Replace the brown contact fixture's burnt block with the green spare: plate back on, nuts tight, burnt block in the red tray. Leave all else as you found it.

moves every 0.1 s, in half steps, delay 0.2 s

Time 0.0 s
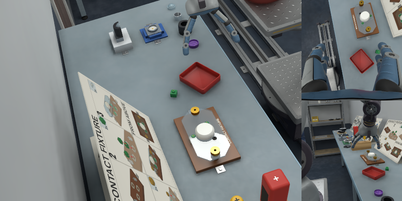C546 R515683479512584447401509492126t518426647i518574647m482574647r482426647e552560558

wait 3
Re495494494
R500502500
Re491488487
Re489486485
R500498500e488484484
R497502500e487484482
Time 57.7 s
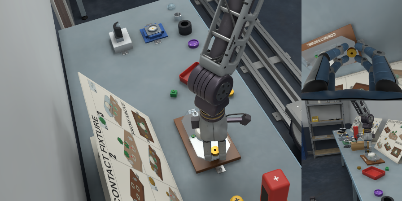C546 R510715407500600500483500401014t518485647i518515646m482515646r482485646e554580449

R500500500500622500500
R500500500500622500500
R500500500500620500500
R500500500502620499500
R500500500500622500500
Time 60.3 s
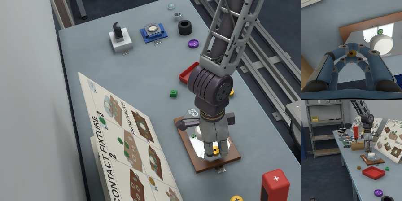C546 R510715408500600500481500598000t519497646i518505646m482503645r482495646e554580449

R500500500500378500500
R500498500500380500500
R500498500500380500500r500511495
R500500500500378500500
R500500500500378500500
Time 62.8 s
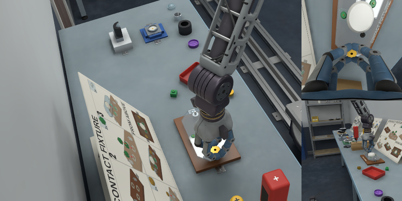C546 R510715407500600500587500550000t519492646i518507646m482506645r482493645e554579449

R500500500500508500500i500501500m500501500r500499500
R500500500500550500500t500501500r500501500
R500500500502596499500m500498500
R500500500502616499500
R500500500500620500500
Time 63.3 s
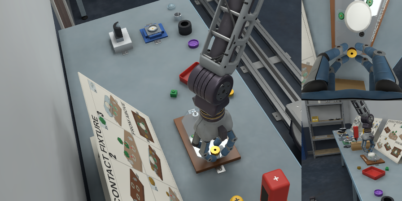C546 R510715407500600500593500536015t519484646i518516646m482516647r482484647e554579449

R500500500500622500500
R500500500500622500500
R500500500500622500500
R500498500502622499500
R500500500502622499500
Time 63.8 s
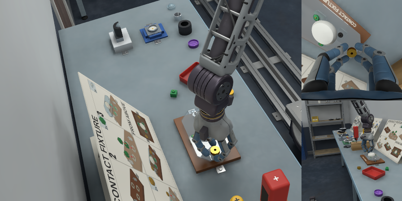C546 R510715407500600500574500433015t519485646i518516646m482515647r482485647e554579449

R500500500500620500500
R500500500500620500500
R500500500500622500500
R500500500500622500500
R500500500500622500500
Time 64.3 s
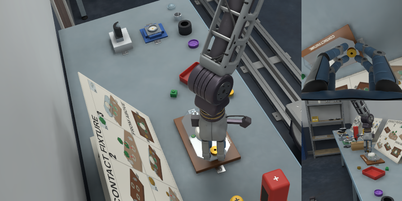C546 R510715407500600500472500404015t519485646i518516646m482515647r482485647e554579449

R500500500500622500500
R500500500500622500500
R500500500500620500500
R500500500502620499500
R500500500502622499500
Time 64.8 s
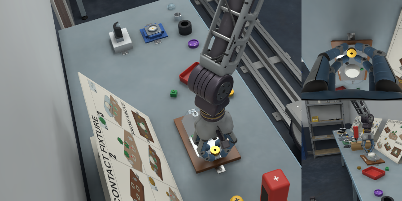C546 R510715407500600500401500484015t519485646i518516646m482515647r482485647e554579449

R500500500500622500500
R500500500500622500500
R500500500500622500500t500501500i500499500m500498500r500502500
R500500500501622502500t500505500i500495500m500495500r500505500
R500500500501620502500m500495500r500505500
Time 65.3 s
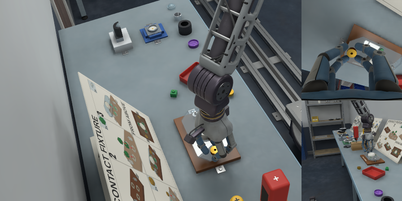C546 R510715407500600500443500582015t519485646i518516646m482515647r482485647e554579449

R500500500500620500500t500505500i500495500m500495500r500505500
R500500500500614500500t500505500i500495500m500494500r500505500
R500500500500572500500t500505500i500495500m500494500r500505500
R500500500500526500500t500505500i500495500m500499500r500505500
Rt500502499i500497499m500496498r500503499
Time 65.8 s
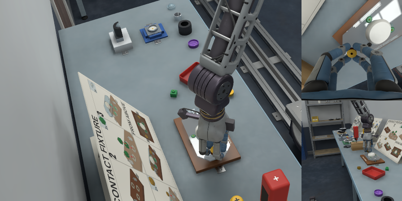C546 R510715407500600500547500588003t519491647i518510647m482509647r482491647e554579449

Rt500506497i500491496m500490495r500509496
R500500500500492500500t500507497i500489495m500487495r500511495
R500500500500450500500
R500500500500406500500
R500500500500384500500
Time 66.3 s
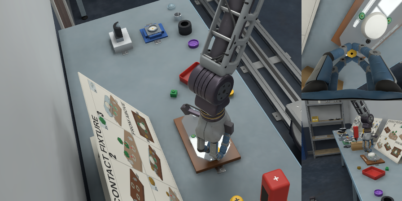C546 R510715407500600500555500583000t519495646i518507646m482506647r482494647e554579449

R498500501500378500500t500507497i500489495m500488495r500512495
R498500501500378500500t500508496i500487494m500487493r500514493
R500500500500380500500t500509496i500486494m500485493r500515493
R500500500500378500500
R500500500500378500500
